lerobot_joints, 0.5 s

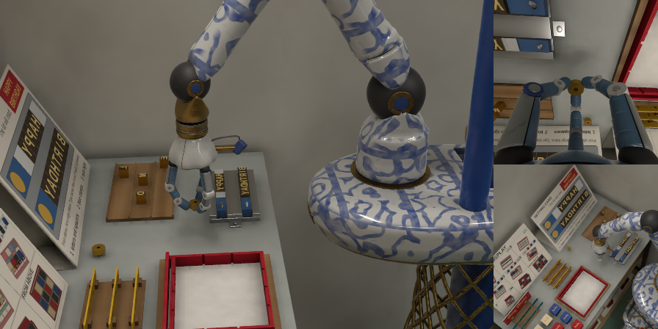R joints 4 25 13 118 -9 38 -46, 458 50 77, 1 0 -100, 47 88 0, 20, tips 0 -17 146, 16 9 146, -15 9 146. Torso joints 528. Base. Camera 454 1406 851, -6 -89 -46, -100 8 -2
{"j1.pos": 3.9, "j2.pos": 24.5, "j3.pos": 13.2, "j4.pos": 117.9, "j5.pos": -9.3, "j6.pos": 38.1, "j7.pos": -46.3, "grip.pos": 14, "thumb_x.pos": 0.0, "thumb_y.pos": -17.5, "thumb_z.pos": 146.5, "index_x.pos": 16.1, "index_y.pos": 9.5, "index_z.pos": 146.2, "middle_x.pos": -14.7, "middle_y.pos": 8.8, "middle_z.pos": 146.4, "t1.pos": 527.6, "forward.pos": 0.0, "left.pos": 0.0, "turn_left.pos": 0.0}

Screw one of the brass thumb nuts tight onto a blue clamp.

{"j1.pos": 16.0, "j2.pos": 14.3, "j3.pos": 17.4, "j4.pos": 135.6, "j5.pos": -8.8, "j6.pos": 31.2, "j7.pos": -70.4, "grip.pos": 3, "thumb_x.pos": 0.0, "thumb_y.pos": -7.3, "thumb_z.pos": 141.7, "index_x.pos": 4.0, "index_y.pos": 1.9, "index_z.pos": 139.9, "middle_x.pos": -2.3, "middle_y.pos": 0.0, "middle_z.pos": 139.5, "t1.pos": 527.6, "forward.pos": 0.0, "left.pos": 0.0, "turn_left.pos": 0.0}
